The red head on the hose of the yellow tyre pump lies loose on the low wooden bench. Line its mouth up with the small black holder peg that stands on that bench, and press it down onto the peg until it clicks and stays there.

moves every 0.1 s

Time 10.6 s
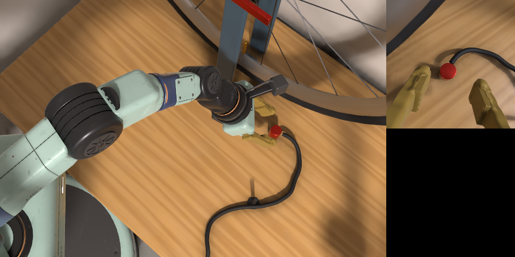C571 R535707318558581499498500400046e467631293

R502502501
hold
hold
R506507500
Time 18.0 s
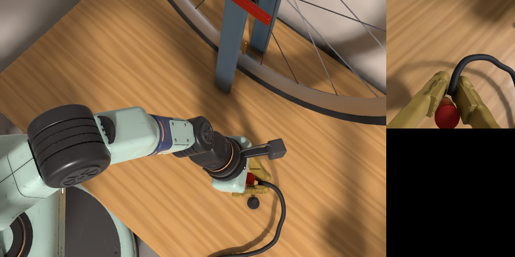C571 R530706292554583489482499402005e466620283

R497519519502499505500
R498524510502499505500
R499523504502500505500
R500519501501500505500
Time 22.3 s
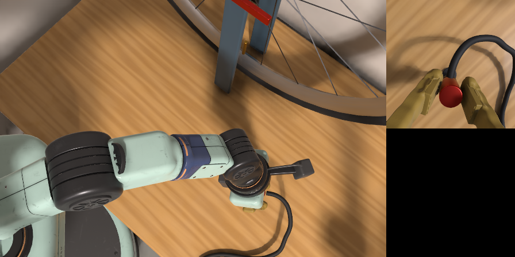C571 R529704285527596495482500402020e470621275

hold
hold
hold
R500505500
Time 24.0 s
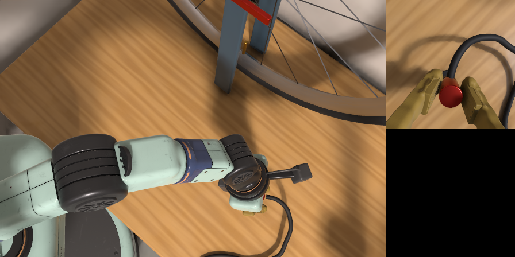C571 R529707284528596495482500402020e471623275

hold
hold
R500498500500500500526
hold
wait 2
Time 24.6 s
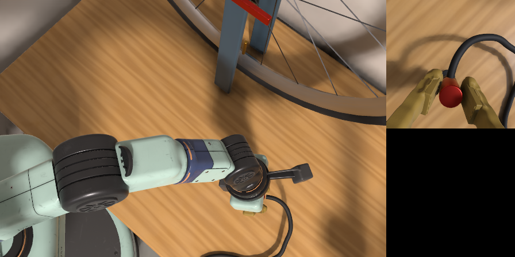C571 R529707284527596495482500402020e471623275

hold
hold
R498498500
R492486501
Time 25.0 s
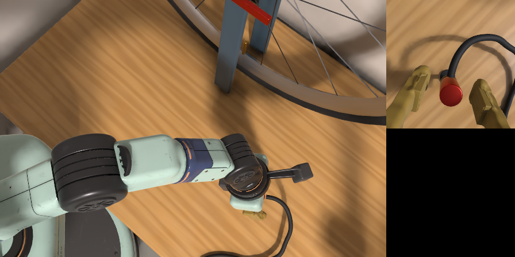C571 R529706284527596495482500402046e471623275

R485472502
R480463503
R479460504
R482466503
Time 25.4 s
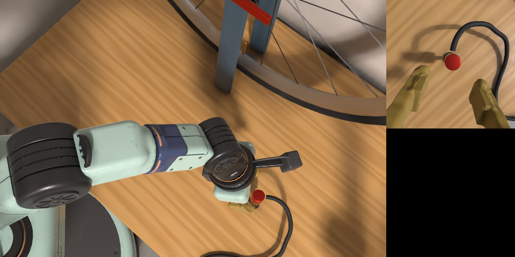C571 R521692286528596495482500402046e462611275

R487475502
R493487501
hold
hold
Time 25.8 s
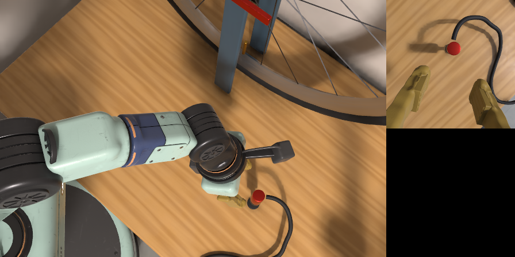C571 R518685286527596495482500402046e458607274

hold
hold
hold
hold
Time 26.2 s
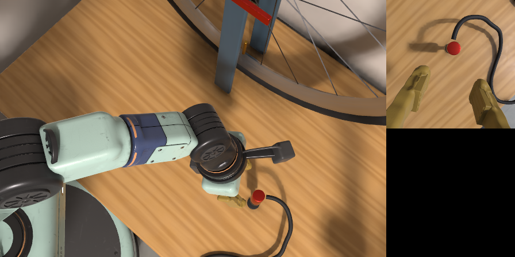C571 R518685286527596495482500402046e458607274

hold
hold
hold
hold
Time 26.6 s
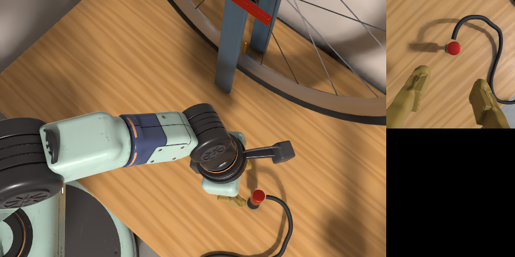C571 R518685286527596495482500402046e458607274

done
